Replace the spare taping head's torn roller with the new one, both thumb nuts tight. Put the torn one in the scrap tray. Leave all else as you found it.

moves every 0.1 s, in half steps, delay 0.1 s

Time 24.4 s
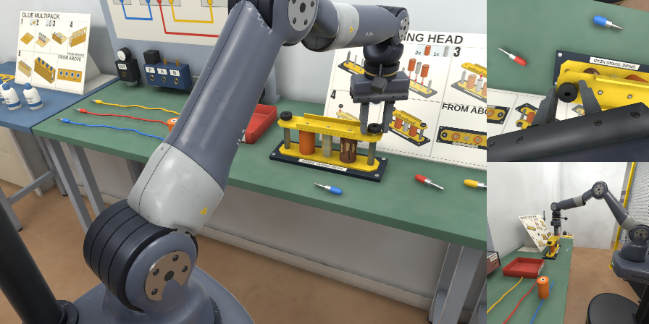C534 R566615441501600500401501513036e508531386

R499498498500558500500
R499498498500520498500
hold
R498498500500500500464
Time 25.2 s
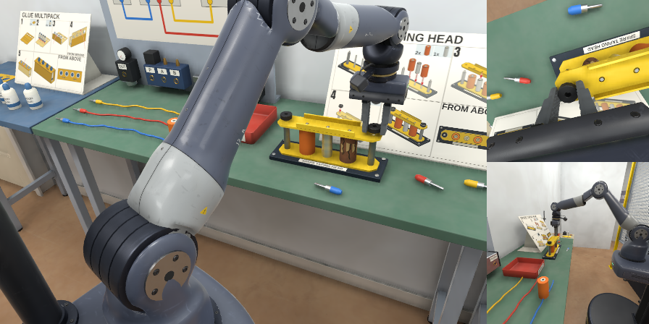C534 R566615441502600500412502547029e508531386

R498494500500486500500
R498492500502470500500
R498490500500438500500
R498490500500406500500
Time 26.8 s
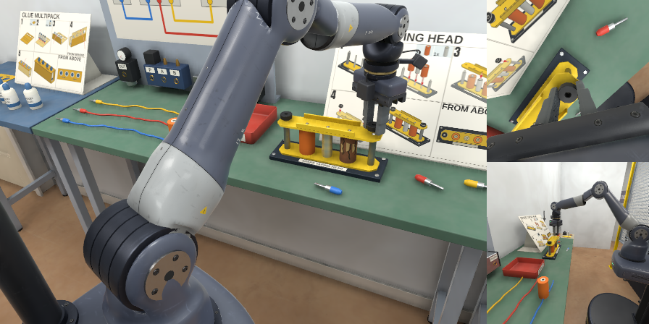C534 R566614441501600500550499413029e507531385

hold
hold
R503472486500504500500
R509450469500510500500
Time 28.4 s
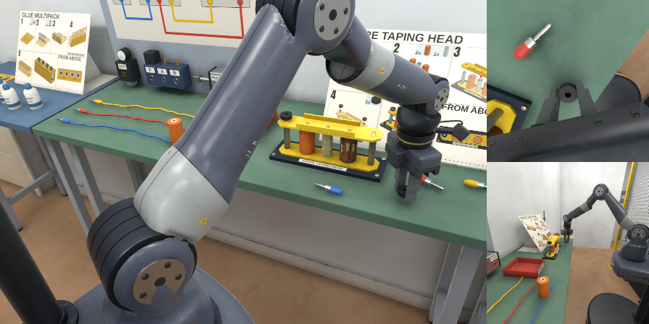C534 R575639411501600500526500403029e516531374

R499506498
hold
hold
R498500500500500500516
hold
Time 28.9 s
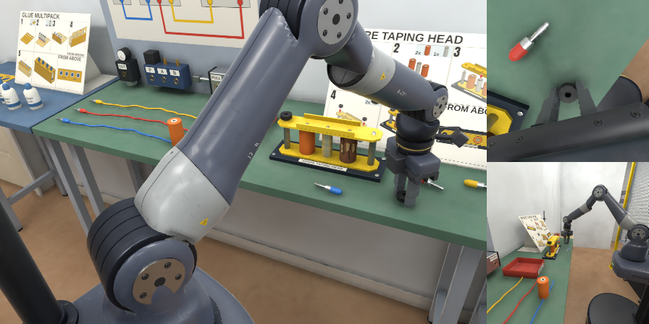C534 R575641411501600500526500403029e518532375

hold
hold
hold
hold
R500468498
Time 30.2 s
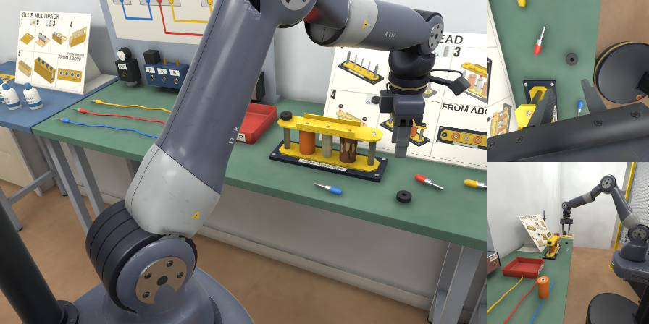C534 R569610417502600500470501405045e505520371

R460474540500606500500
R460484538500606500500
R461488536500606500500
R461494536500604500500
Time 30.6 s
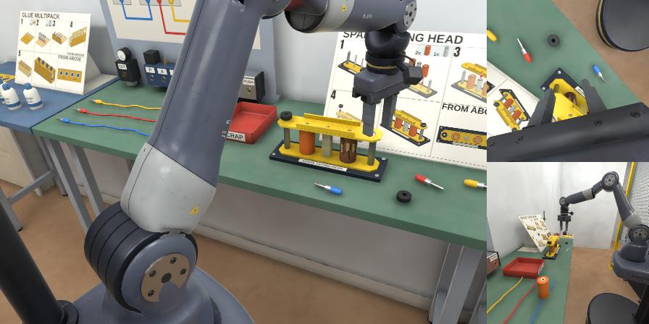C534 R562605425502600500416501446045e500518374

R458496537500604500500
R458498537502606500500
R460500538502606500500
R460500538500606500500
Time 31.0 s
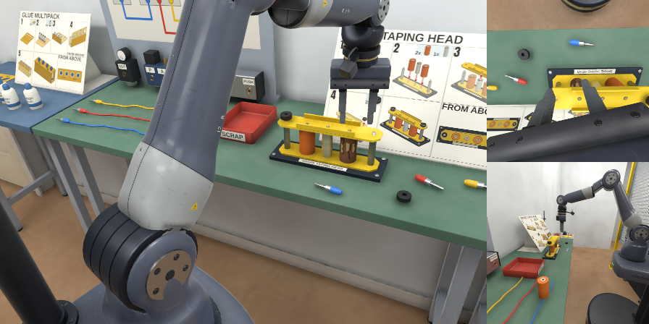C534 R552604434502600500405502532045e496518377

R460500538500606500500
R461498536502604500500
R460498538502608500500
R461498536500606500500
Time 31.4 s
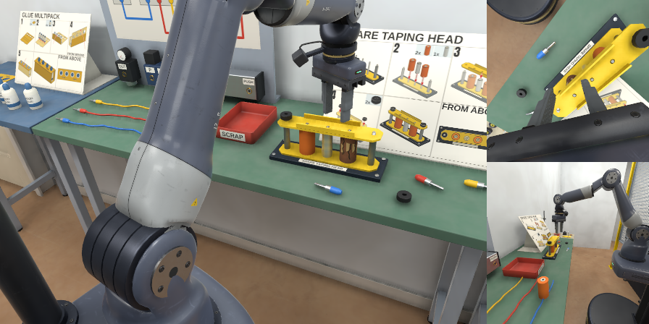C534 R543604443501600500457501590045e493519381

R460498538500606500500
R461498536502604500500
R461500536502606500500
R460500538500606500500
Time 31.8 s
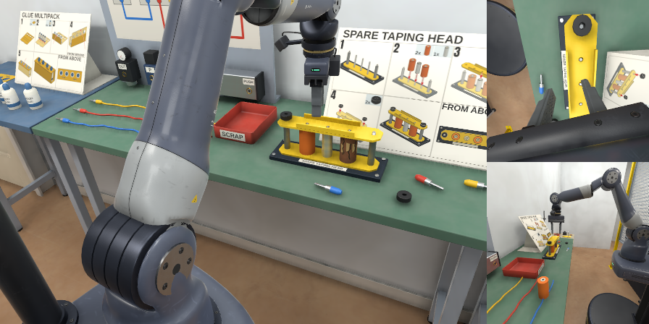C534 R536604450501600500525500597045e490520385

R460500538500606500500
R461500536500604498500
R461502536500604498500
R461518534502600500500
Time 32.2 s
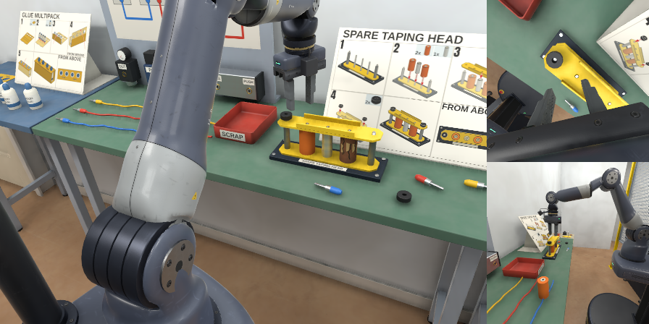C534 R527604459501600500587499549045e487522389

R466530531502592500500
R479522518500556500500
hold
hold
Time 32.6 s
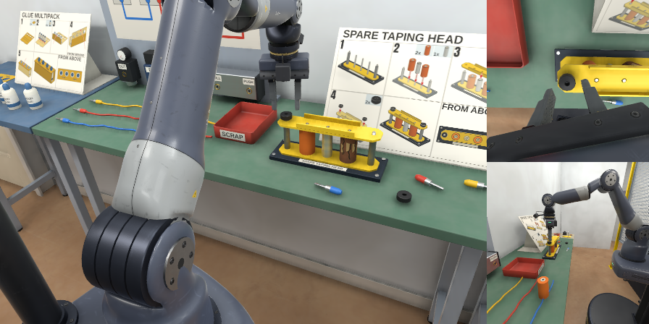C534 R519609467501600500598499479045e485525394

R501498496
hold
hold
R500520500502500500496
R502540500
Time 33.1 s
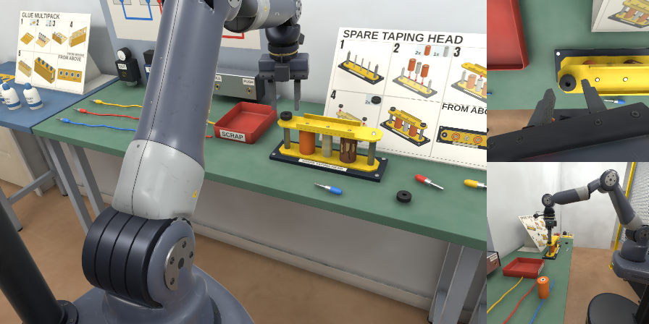C534 R519609467501600500598499478045e485525394

R502534500
R502514500
R500502498
hold
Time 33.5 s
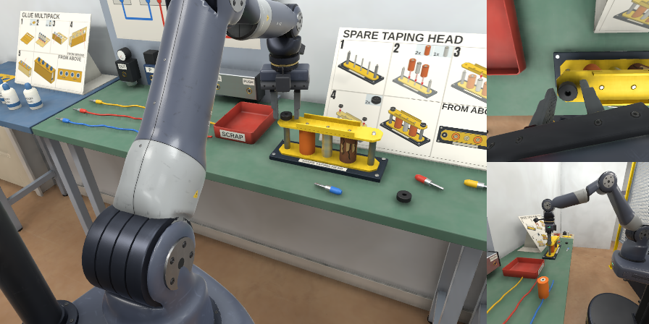C534 R519615468501600500598499478041e486527396

R499498496500500500460
hold
hold
hold
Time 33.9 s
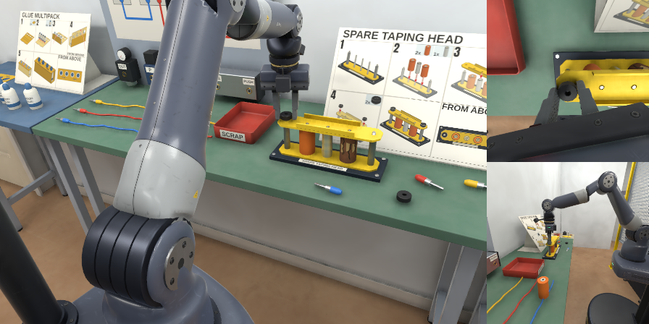C534 R519615467501600500598499478029e486527396

R500498498
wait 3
R500498498500454500500
R500498498500408500500
R500498498500390500500
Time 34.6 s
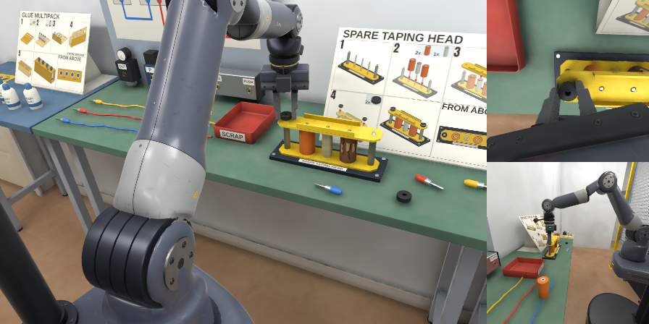C534 R519615467501600500600499492028e486527396

R500498498500390500500
R500498498500390500500
R500498498500390500500
R500500498500390500500
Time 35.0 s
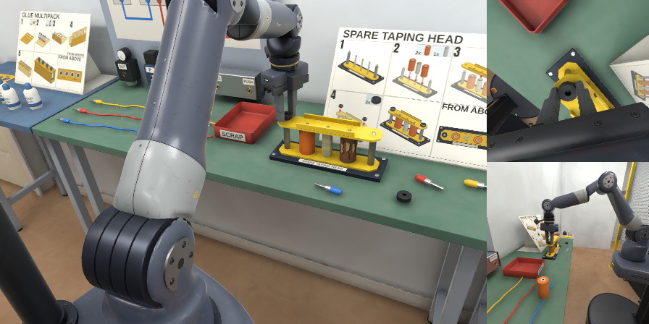C534 R519615467501600500580499560028e486527396

R500500498500390500500
R500500498500388500500
R500500498500388500500
R500500498500390500500
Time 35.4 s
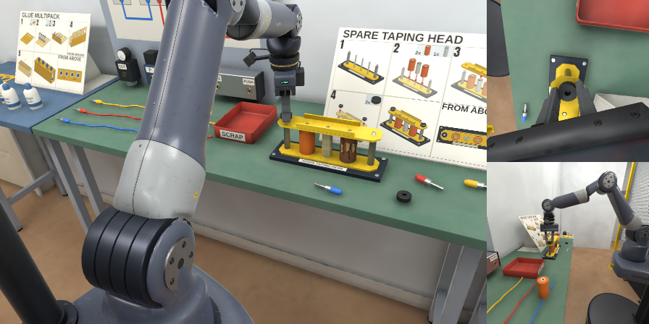C534 R519615467501600500509500600028e486527396

R500500498500390500500
R500500498500388500500
R500500498500388500500
R500500498500388500500
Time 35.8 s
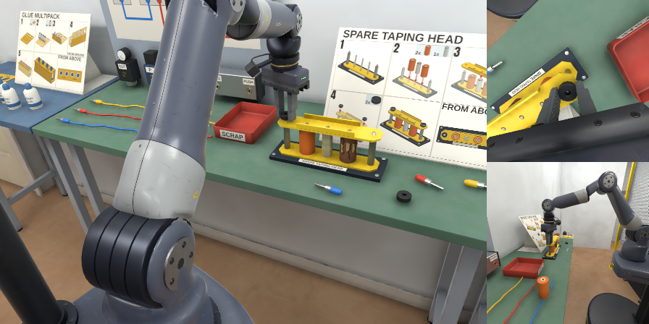C534 R519615467501600500425501566028e486527396

R500500498500390500500
R500500498500390500500
R500500498500388500500
R500500498500388500500
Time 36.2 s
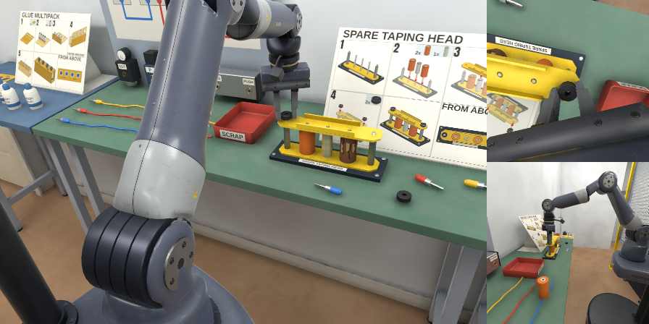C534 R519615467501600501401501489028e486527396

R500500498500390500500
R500500498500390500500
R500500498500390500500
R500500498500388500500
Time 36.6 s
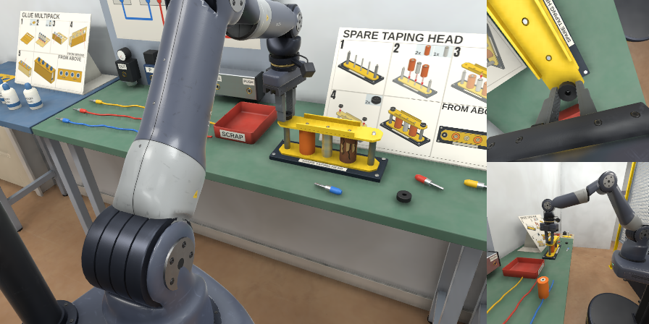C534 R519615467501600501442501419028e486526396

R500500498500388500500
R500500498500390500500
R500500498500390500500
R500500498500390500500
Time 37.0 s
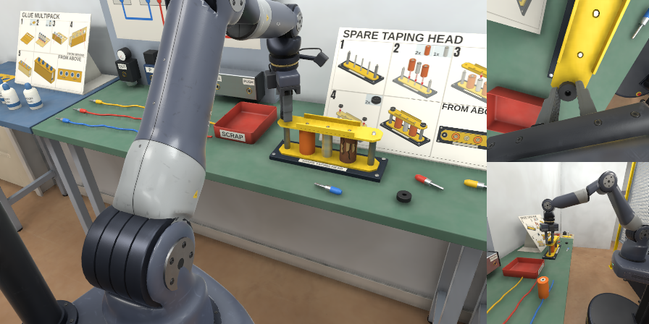C534 R519615467501600501523501403028e486526396

R500500498500398500510
R500500498500434500509
hold
hold
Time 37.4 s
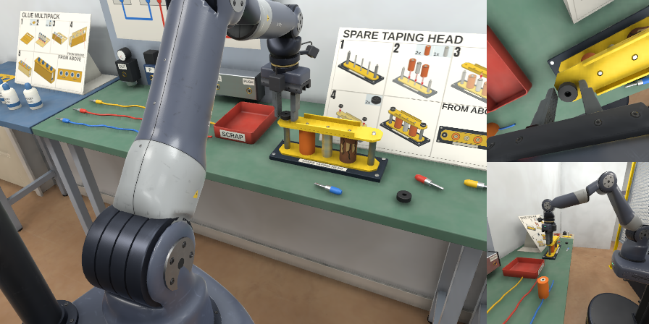C534 R519615467501600501579500439037e486527396

R500498498500508500500
R500498498500546500500
R499498498500588500500
R499498496500606500500
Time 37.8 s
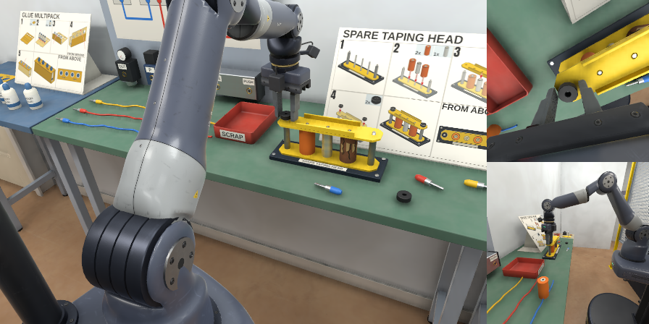C534 R519615468501600500570500429037e486527396

R501498496500610500500
R500498498500610500500
R500498498500610500500
R499500498500612500500
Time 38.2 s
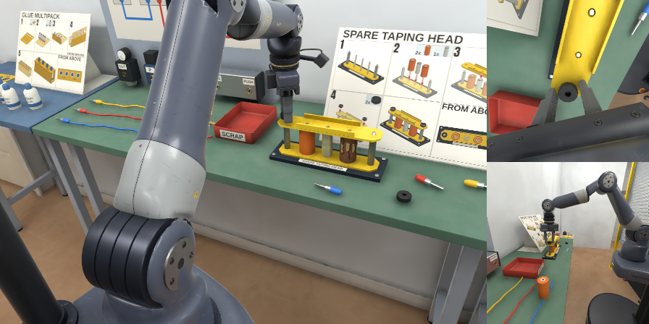C534 R519615467501600501496501400037e486527396

R499500498500610500500
R500498498500610500500
R500498498500610500500
R500498498500610500500
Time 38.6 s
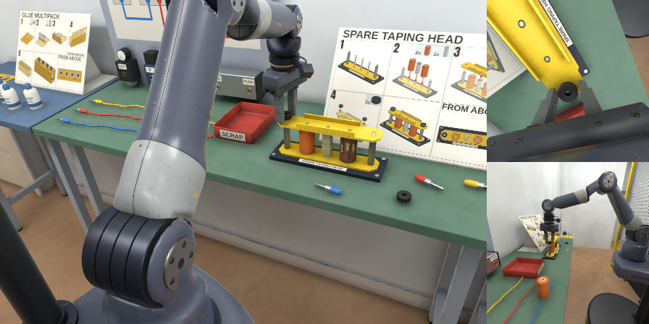C534 R519616468501600501423501436037e486527396

R499498498500612500500
R499498498500610500500
R499498496500612500500
R501498496500610500500
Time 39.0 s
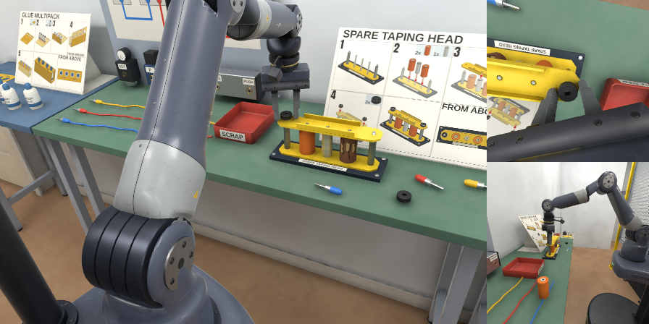C534 R519616468501600500401501515037e486527396

R500498498500610500500
R500498498500610500500
R500498498502612500500
R500498498502610500500
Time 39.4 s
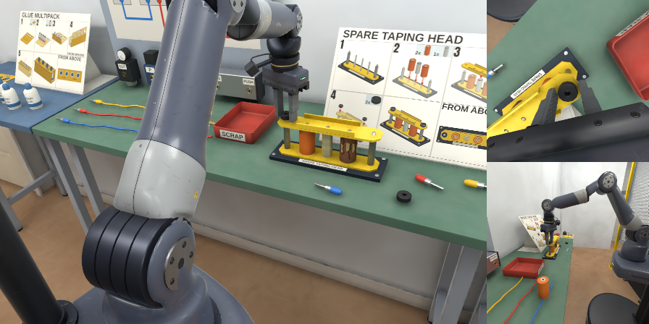C534 R519615467501600500444501583037e486527396

R499498498500610500500
R499498498500610500500
R500498498500610500500
R501498496500612500500
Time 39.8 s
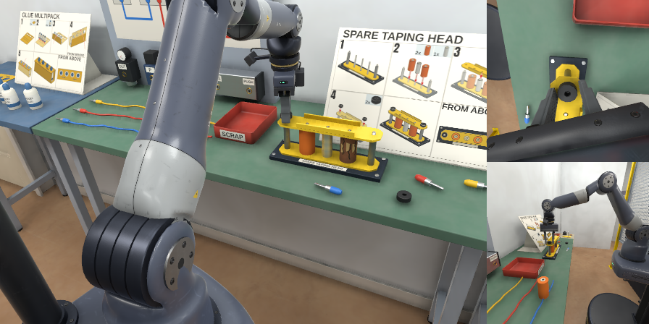C534 R519615468501600500524499597037e486527396

R501498496500612500500
R499498498500608500500
R499498498500610500500
R500498498500610498500
